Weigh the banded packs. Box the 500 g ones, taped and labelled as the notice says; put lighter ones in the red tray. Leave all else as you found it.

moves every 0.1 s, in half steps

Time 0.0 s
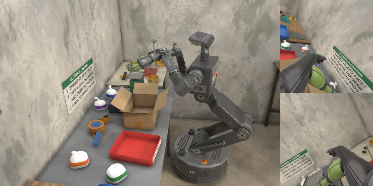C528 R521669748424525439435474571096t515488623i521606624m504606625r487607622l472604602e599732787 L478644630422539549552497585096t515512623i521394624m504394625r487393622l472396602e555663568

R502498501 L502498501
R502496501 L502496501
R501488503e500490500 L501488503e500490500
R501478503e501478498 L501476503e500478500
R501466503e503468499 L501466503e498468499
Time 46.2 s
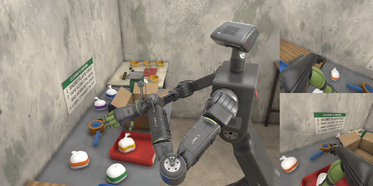C528 R465695531441579480453487587096t515481619i521612620m504613622r487613618l473606601e559669574 L462657482454567559585513552096t515512623i521394624m504394625r487393622l472396602e519659398

R510408521498502504500
R511422523
R512436521l499504498
R509462513
R504486504l499504497
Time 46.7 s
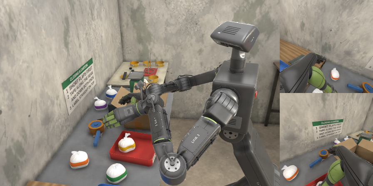C528 R468676536440578480454487588096t515481619i521612620m504613622r487613618l472609599e558663580 L462657482454567559585513552096t515512623i521394624m504394625r487393622l472396602e519658398

hold
hold
B500500501
B501499507
B504497520
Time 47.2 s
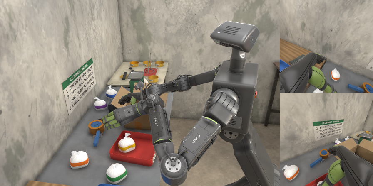C528 R467676535441578479453487587096t515481619i521612620m504613622r487613618l472611598e558663579 L462657481453567558584513553096t515512623i521394624m504394625r487393622l472396602e520658398

B507495535
B509493548
B511491558
B512490566
B513489571
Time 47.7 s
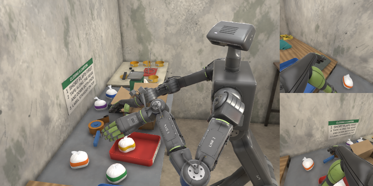C528 R459677515445578469438487577096t515481619i521612620m504613622r487613618l472611598e540663575 L464657461444567549573513567096t515512623i521394624m504394625r487393622l472396602e536658389

B514489573
B514489573
B513490569
B512491563
B510492553
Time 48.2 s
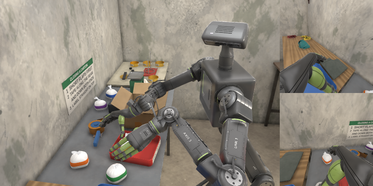C528 R454677481456578455419487557096t515481619i521612620m504613622r487613618l472611598e516663562 L474657430432567531551513585096t515512623i521394624m504394625r487393622l472396602e561658382

B507494541
B505496527
B502498513
hold
hold
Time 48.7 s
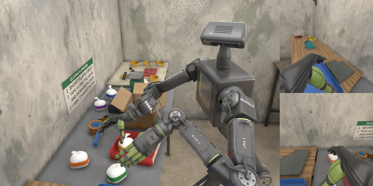C528 R454676472459578452415487551096t515481619i521612620m504613622r487613618l472611598e509663556 L478657423430567526545513588096t515512623i521394624m504394625r487393622l472396602e571658381

hold
hold
hold
R501524513
R502552522
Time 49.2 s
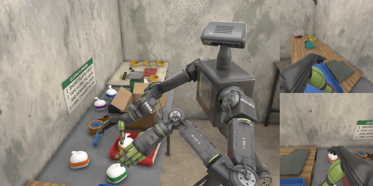C528 R454680474459578452415487551096t515481619i521612620m504613622r487613618l472611598e510664557 L478657423430567526546513588096t515512623i521394624m504394625r487393622l472396602e570658381

R502578522
R502592515498502501500e521540515
R504594510e521536508
R503586505e522532501
R504576502499500503500e520528497
